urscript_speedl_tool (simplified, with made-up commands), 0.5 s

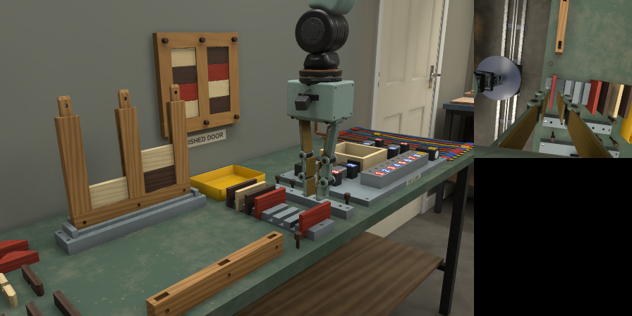R 171 318 844, -1 100 0, -69 -1 73, 23. Base. Camera 412, -1 28 96, 100 3 0

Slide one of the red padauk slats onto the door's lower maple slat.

speedl(in_tool([-0.001, -0.001, 0.015, 0.00, 0.00, 0.00]), a=5)
rq_move(222)
set_base([0.000, 0.000, 0.000])
